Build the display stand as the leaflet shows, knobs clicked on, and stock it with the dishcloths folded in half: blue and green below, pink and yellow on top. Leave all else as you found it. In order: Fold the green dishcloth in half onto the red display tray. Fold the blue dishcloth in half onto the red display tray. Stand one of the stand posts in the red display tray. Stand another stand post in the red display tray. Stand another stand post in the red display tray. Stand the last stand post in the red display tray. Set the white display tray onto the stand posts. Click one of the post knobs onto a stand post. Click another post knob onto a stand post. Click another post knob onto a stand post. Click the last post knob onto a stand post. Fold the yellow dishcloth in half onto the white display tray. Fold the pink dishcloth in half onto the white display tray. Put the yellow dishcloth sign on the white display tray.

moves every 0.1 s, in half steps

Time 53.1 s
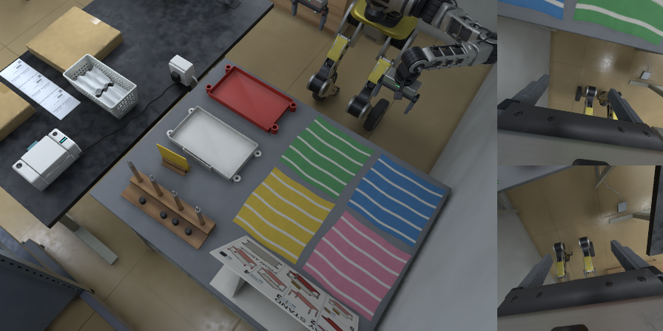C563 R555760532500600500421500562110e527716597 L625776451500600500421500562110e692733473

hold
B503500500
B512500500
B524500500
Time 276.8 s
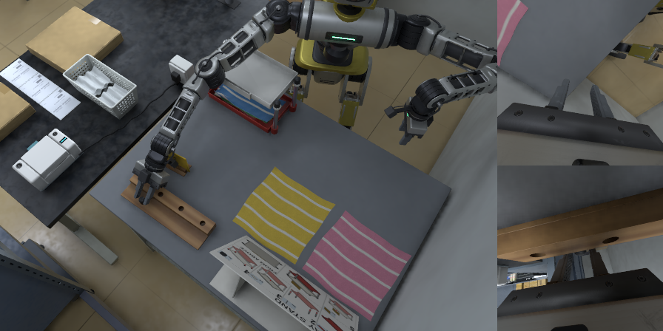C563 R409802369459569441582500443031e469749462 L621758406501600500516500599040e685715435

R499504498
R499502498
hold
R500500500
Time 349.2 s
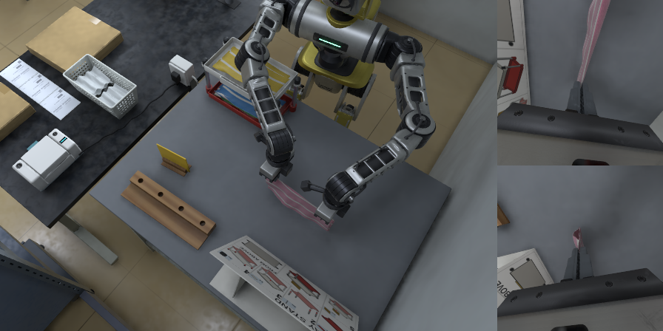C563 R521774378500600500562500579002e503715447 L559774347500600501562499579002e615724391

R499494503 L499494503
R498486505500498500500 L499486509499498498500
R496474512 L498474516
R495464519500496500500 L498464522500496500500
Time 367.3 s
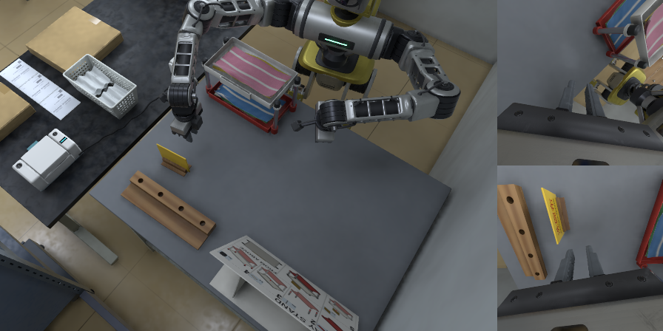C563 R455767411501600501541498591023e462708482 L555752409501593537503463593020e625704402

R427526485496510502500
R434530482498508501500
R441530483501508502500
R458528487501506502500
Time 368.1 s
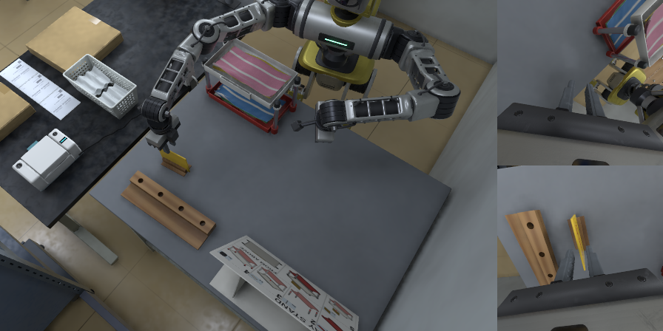C563 R435777407500600500549500587023e466718472 L555752409501593537503463593020e625704402

hold
hold
R499504498
R499508498
R501516497500502500500
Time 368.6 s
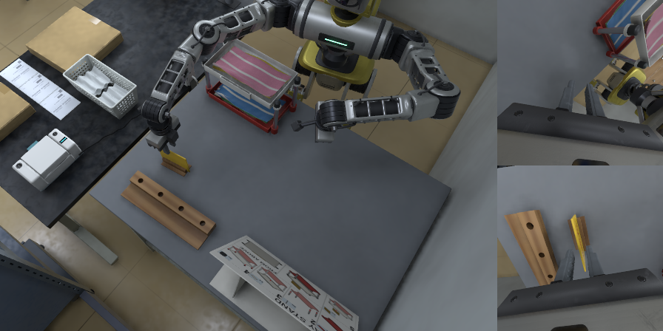C563 R435779406500600500549500587023e466719471 L555752409501593537503463593020e625704402

R501522497
R498528496
R498530496
R499534498
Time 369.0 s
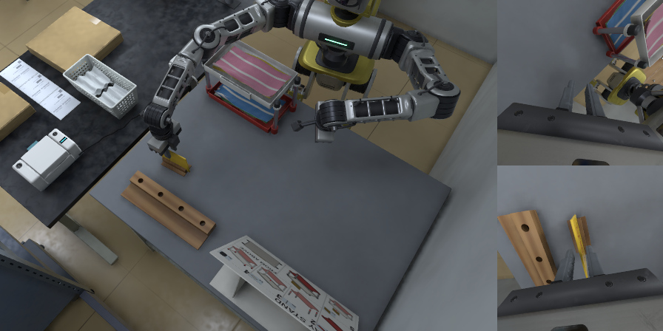C563 R435785406500600500550500587023e466722470 L555752409501593537503463593020e625704402

R500532500
R500530500
R500524500
R500518500
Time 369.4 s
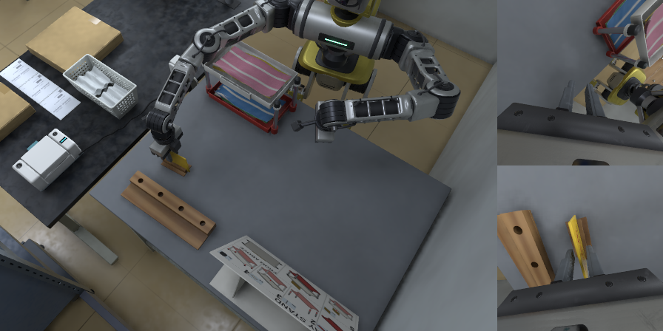C563 R435791406500600500550500587023e466725470 L555752409501593537503463593020e625704402

R500510500
R500504500
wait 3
R500500500500500500477
hold
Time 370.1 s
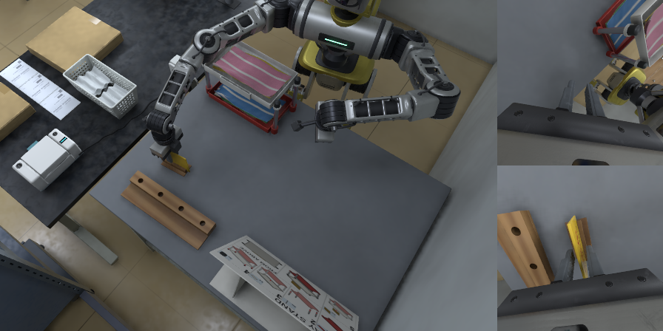C563 R435792406500600500550500587023e466726470 L555752409501593537503463593020e625704402

hold
hold
hold
hold
hold
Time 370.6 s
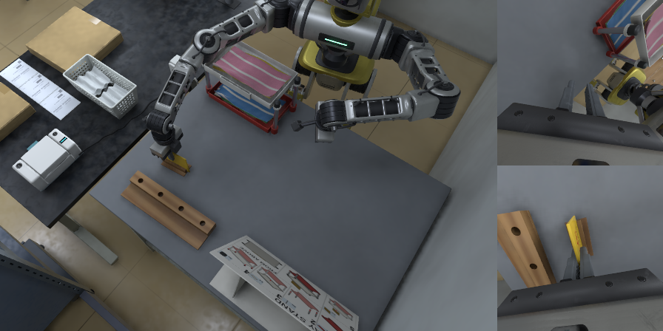C563 R435792406500600500550500587003e466726470 L555752409501593537503463593020e625704402

hold
R500498500
R500494500
R500490500
R500488500
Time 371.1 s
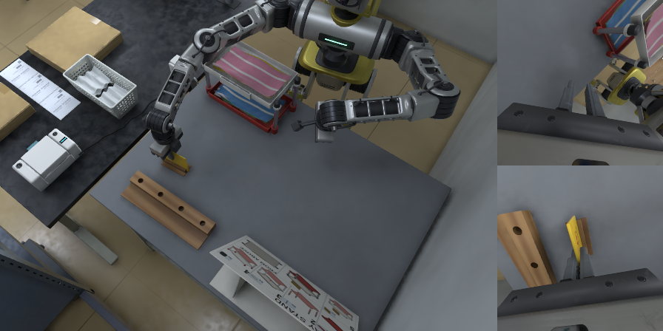C563 R435791406500600500550500587003e466725470 L555752409501593537503463593020e625704402

R500488500
R500488500
R500490500
R500490500
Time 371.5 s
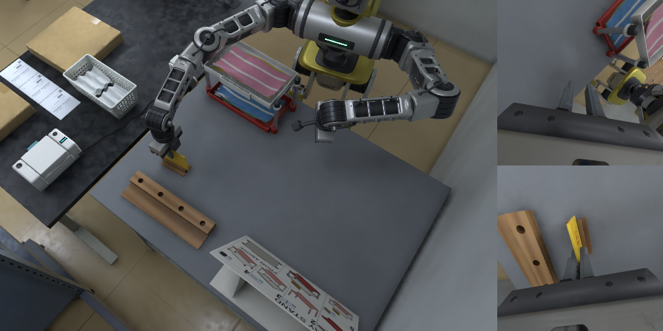C563 R435788406500600500550500587003e466724470 L555752409501593537503463593020e625704402

R500488500
R500488500
R500488500
R500488500
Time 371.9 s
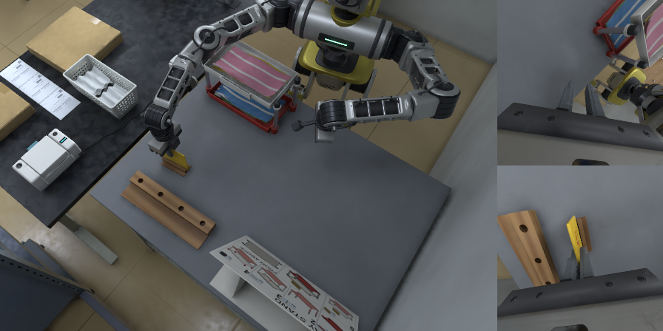C563 R435785406500600500550500587003e466723470 L555752409501593537503463593020e625704402

R500490500
R500490500
R500488500
R500488500
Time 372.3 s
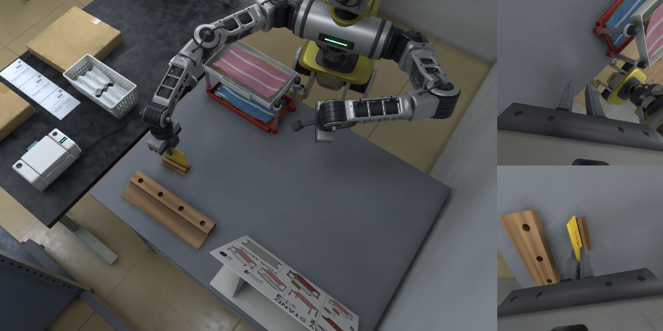C563 R435783406500600500550500587003e466722470 L555752409501593537503463593020e625704402

hold
hold
hold
R502494499
R502486499
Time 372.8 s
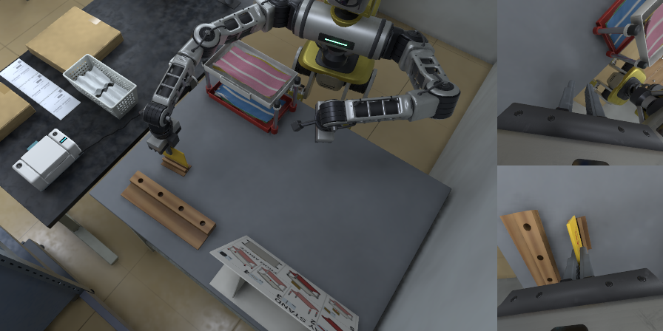C563 R435782406500600500550500587003e466721470 L555752409501593537503463593020e625704402

R503474503
R508466508
R512458514498502501500e488462529
R520452522
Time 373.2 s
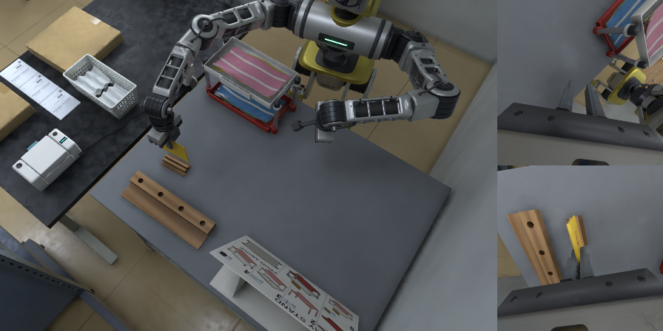C563 R437773408499600499550501586003e465716474 L555752409501593537503463593020e625704402

R529448533500502500500
R536450539502502499500
R540450544501504497500
R544450549
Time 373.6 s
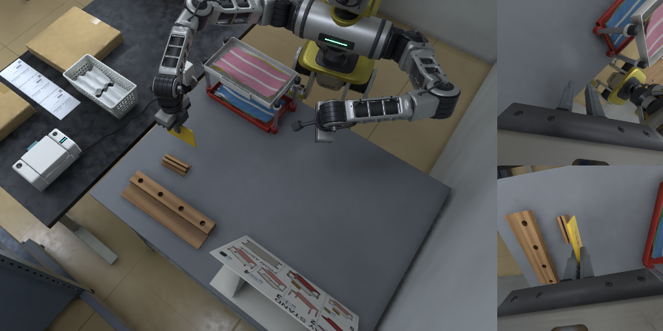C563 R444764415499600499552501585003e461708486 L555752409501593537503463593020e625704402

R547450550500504500500
R546450548
R544450549502502499500
R544450549501504497500
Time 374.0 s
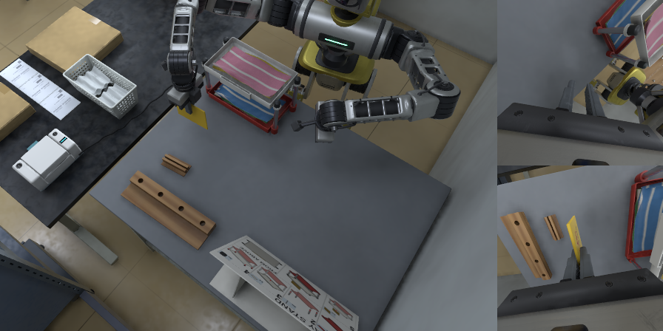C563 R456751428499600499554501584003e458703499 L555752409501593537503463593020e625704402

R546452548
R546456548502504499500e502484540
R549462551502504499500
R553470554502504499500
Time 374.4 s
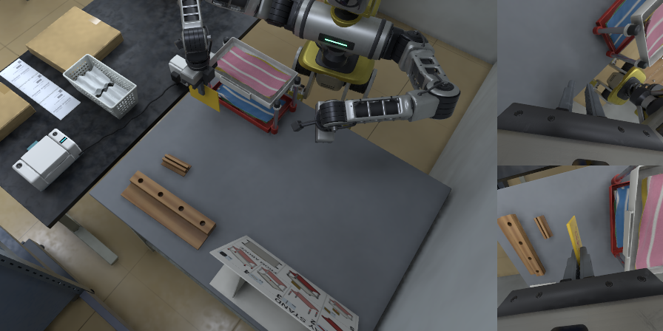C563 R467742439499600499556501583003e458701509 L555752409501593537503463593020e625704402

R553480556
R555488555500504500500
R558494556
R558496556501504497500e499506533
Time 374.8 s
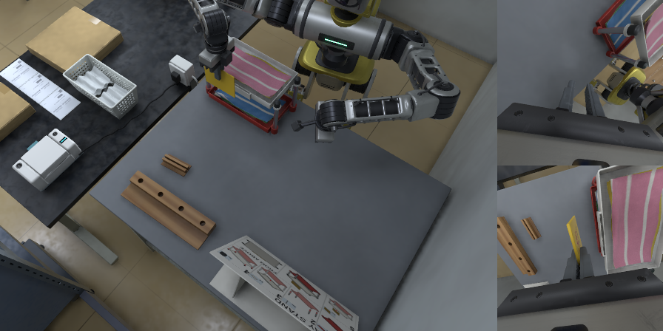C563 R479740452499600499558501581003e457703517 L555752409501593537503463593020e625704402

R552500552501504497500e500504530
R544504544502504499500
R533508532
R521508519
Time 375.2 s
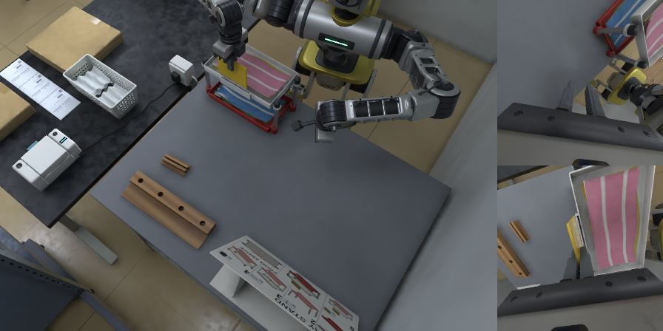C563 R487740460499600500560501580003e457704523 L555752409501593537503463593020e625704402

R508508508
R503506501
R500504500
hold
hold
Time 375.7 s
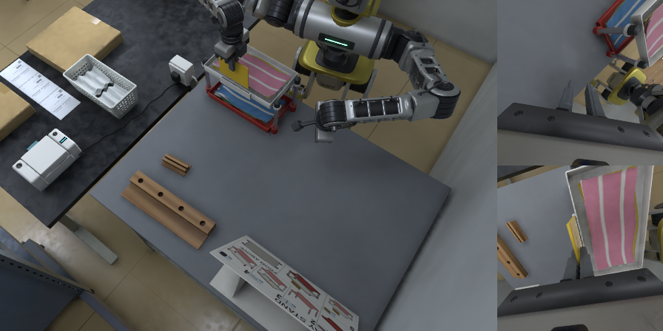C563 R488742461500600500560500580003e456705523 L555752409501593537503463593020e625704402

hold
R500502500
R502506499
R502510499
R502512499
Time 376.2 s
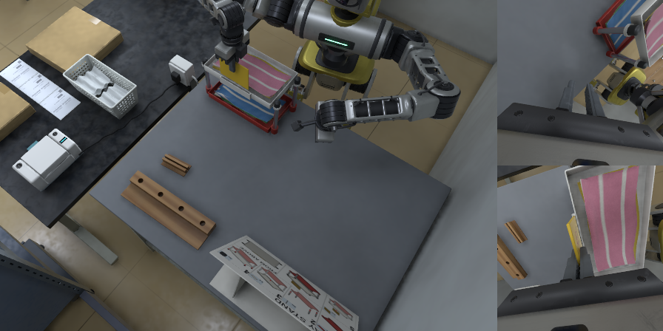C563 R489743461499600500560500580003e456705523 L555752409501593537503463593020e625704402

R502512499
R502510499
R502508499
R500508500
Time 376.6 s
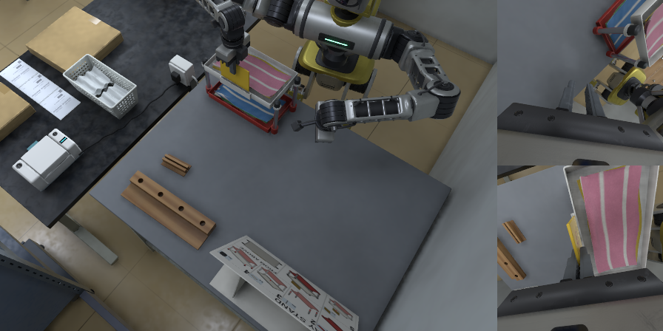C563 R489746461500600500560500580003e456706523 L555752409501593537503463593020e625704402

hold
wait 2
R500500500
R500504500
hold
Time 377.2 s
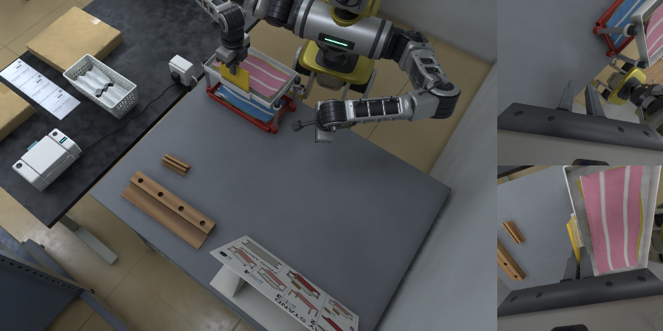C563 R489747461500600500560500580003e456706523 L555752409501593537503463593020e625704402

R500504500
R502504499
R502506499
R500506500
R500508500
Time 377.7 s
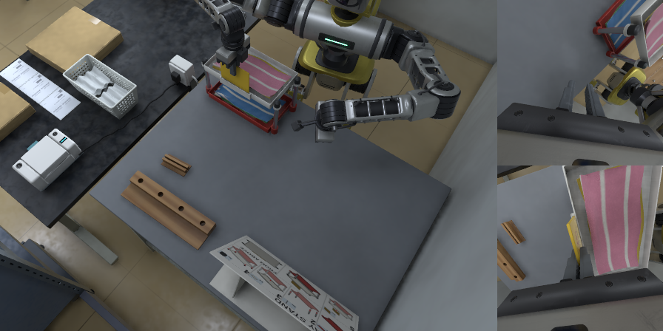C563 R489747461499600500560501580003e456707523 L555752409501593537503463593020e625704402

R500500500
hold
hold
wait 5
R499498498500498500500
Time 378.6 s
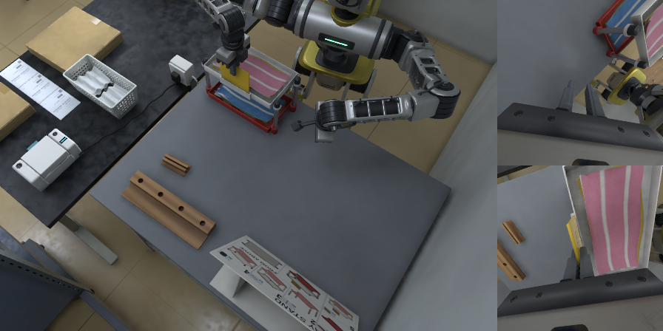C563 R489747461500600500560500580003e456707523 L555752409501593537503463593020e625704402

hold
hold
R500502500
hold
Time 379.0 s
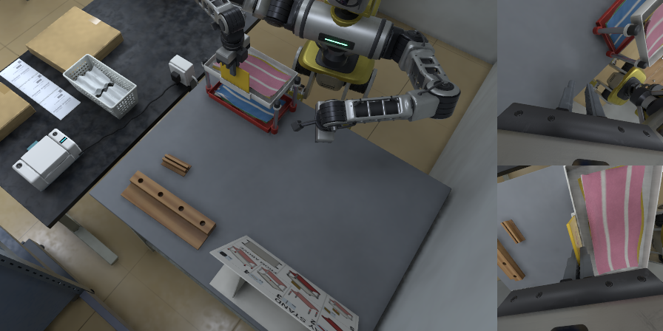C563 R489747460500600500560500580003e456707523 L555752409501593537503463593020e625704402

R500504500
R500504500
R500506500
R500506500
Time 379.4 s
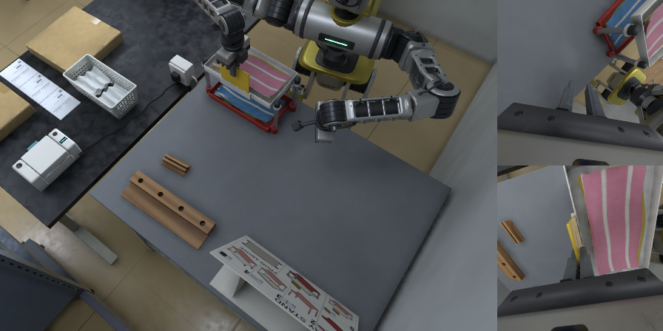C563 R489748460500600500560500580003e456707523 L555752409501593537503463593020e625704402

R500506500
R500506500
R500508500
R498508501
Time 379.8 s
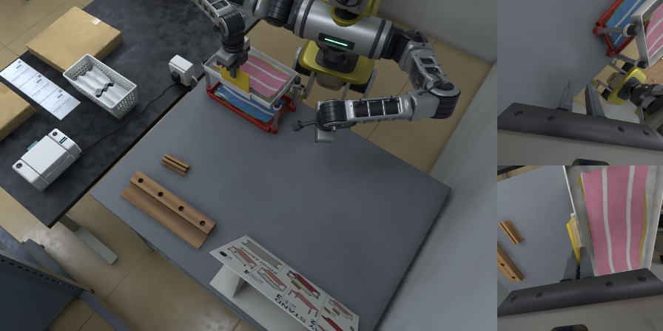C563 R489750460500600500560500580003e455708523 L555752409501593537503463593020e625704402

R498506501
R500506500
R500506500
R500506500
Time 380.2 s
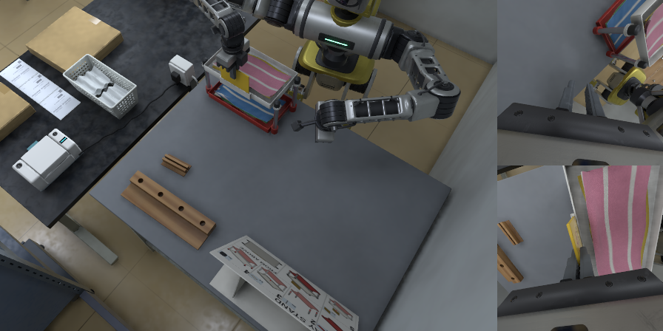C563 R489751460500600500560500580003e455708523 L555752409501593537503463593020e625704402

R500506500
R500506500
R500506500
R500506500
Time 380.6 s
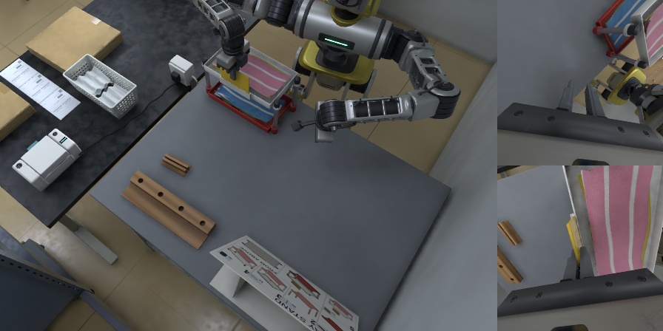C563 R489752460500600500560500580003e455709523 L555752409501593537503463593020e625704402

R500504500
R500504500
R500504500
R501504502
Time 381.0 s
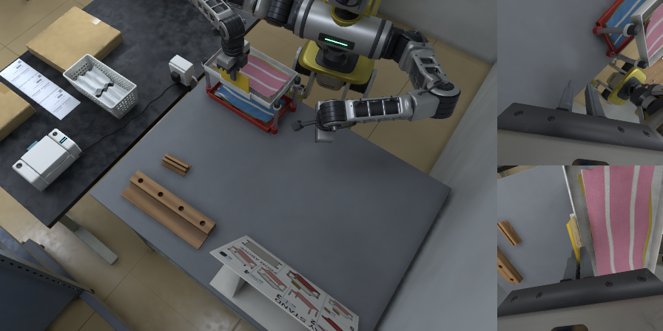C563 R489753460500600500560500580003e455709523 L555752409501593537503463593020e625704402

R500506500
R500500500
hold
hold
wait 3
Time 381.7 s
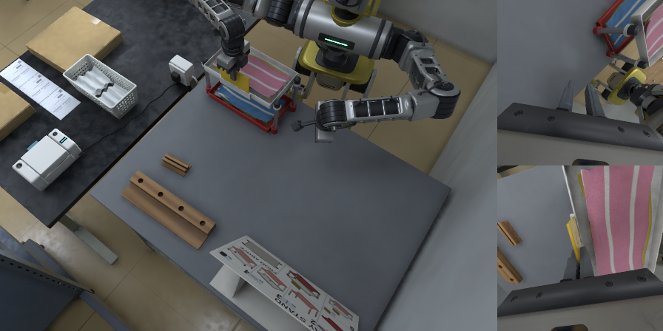C563 R489753460500600500560500580003e455709523 L555752409501593537503463593020e625704402

R500500500500500500521
hold
hold
hold
